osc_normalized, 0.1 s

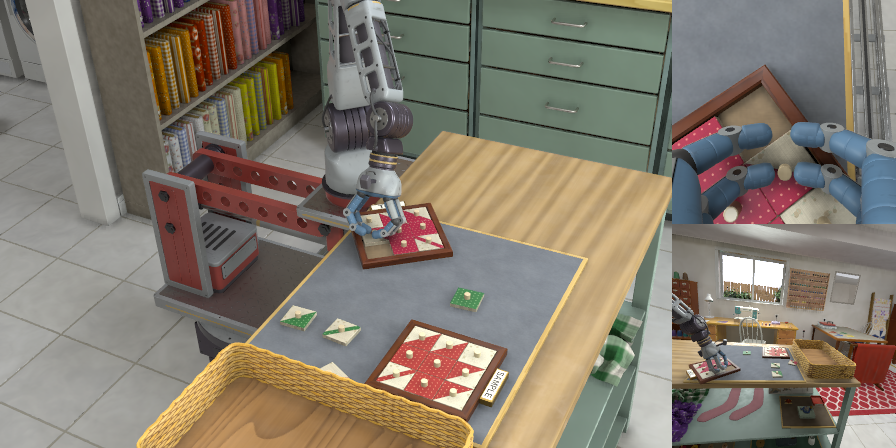R 559 -356 33, 3 -47 -88, -100 -8 1, 13, tips 18 -16 131, 18 13 131, -18 16 130, -18 -16 130. Base. Camera 1344 -1745 1154, -44 70 -56, 87 50 -6

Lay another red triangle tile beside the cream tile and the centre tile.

[0.002, -0.002, 0.019, 0.000, 0.000, 0.000, 0.55, 0.000, 0.000, 0.000, 0.000, 0.000, 0.000, 0.000, 0.000, 0.000, 0.000, 0.000, 0.000, 0.000, 0.000, 0.000]
